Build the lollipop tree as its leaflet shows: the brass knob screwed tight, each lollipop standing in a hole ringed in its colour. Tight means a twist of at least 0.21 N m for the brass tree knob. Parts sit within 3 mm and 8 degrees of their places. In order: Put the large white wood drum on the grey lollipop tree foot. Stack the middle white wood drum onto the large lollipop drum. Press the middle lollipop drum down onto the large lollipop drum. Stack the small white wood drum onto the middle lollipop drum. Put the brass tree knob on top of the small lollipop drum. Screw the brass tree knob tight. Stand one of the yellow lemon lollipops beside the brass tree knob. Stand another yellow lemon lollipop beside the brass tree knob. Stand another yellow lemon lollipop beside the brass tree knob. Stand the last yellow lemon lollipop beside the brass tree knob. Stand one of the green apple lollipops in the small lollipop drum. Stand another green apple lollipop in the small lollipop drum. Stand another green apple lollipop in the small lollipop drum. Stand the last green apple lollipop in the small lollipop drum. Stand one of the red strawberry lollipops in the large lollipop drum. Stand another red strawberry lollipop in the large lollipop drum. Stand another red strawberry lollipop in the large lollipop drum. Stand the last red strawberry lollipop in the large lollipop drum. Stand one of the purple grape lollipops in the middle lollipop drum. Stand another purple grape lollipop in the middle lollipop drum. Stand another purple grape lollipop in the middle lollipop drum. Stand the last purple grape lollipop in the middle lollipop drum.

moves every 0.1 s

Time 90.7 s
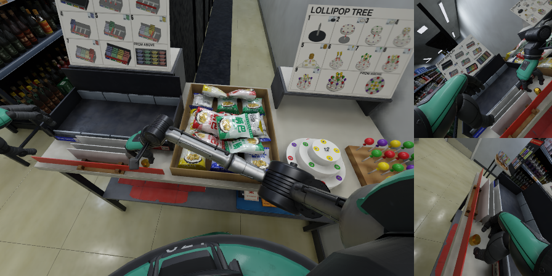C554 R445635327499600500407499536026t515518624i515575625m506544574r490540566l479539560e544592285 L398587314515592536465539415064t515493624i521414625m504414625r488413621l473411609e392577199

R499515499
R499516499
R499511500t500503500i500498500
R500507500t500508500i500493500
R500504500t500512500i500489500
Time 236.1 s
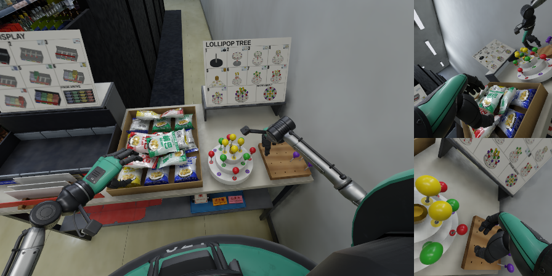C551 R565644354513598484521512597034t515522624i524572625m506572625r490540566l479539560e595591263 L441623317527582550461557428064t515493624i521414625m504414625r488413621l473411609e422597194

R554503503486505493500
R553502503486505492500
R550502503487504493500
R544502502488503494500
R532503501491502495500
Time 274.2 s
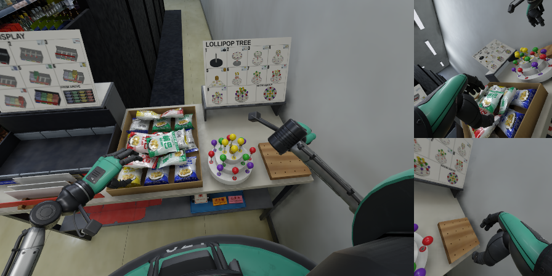C551 R570614338517598514571478567060t515510624i524584625m507585625r490540566l478540559e597592250 L441623317527582550461557428064t515493624i521414625m504414625r488413621l473411609e422597194

hold
hold
R500500500
hold
hold
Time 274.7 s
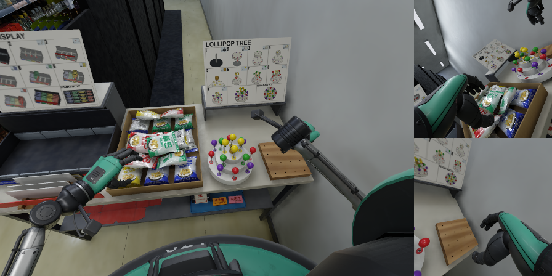C551 R571613338517598513571478567060t515510624i524584625m507585625r490540566l478540559e598592250 L441623317527582550461557428064t515493624i521414625m504414625r488413621l473411609e422597194

hold
hold
hold
hold
hold
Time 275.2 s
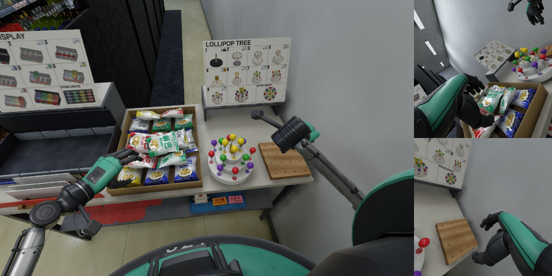C551 R571613338518598514571478567060t515510624i524584625m507585625r490540566l478540559e598592250 L441623317527582550461557428064t515493624i521414625m504414625r488413621l473411609e422597194

done
